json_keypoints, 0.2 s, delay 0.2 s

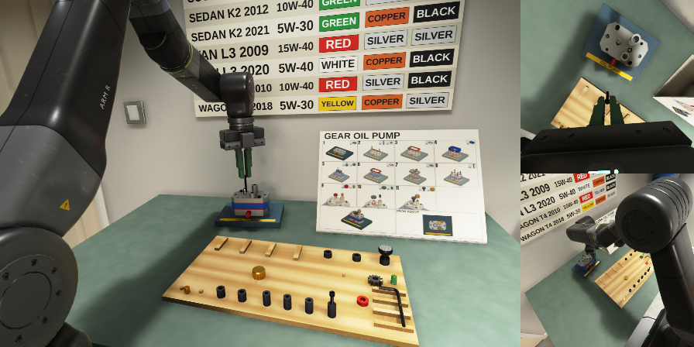R 655 -66 183, 0 0 -100, 62 -78 0, 9. Base. Camera -94 -308 410, 93 25 -28, 24 -97 -5
{"arm": {"points": [656.0, -65.9, 303.4, 646.5, -54.9, 183.4, 664.4, -77.3, 183.4]}, "base": [0.0, 0.0, 0.000]}

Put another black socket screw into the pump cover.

{"arm": {"points": [727.3, -18.9, 285.8, 718.1, -12.7, 165.9, 735.4, -23.6, 165.7]}, "base": [0.1, 0.0, 0.000]}
